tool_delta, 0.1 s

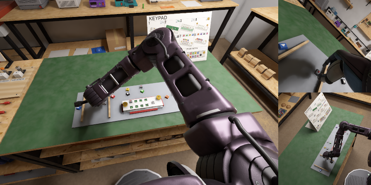R -179 510 354, -1 100 5, -17 -5 98, 13, tips 12 22 104, 12 57 105, 6 37 62, -8 34 55, -18 32 50. Base. Head -24 52. Camera 552, 0 78 62, 100 0 0

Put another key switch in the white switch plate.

R500500503500500500501t500500500i500501500m500500500r500500500l500500499 E501500
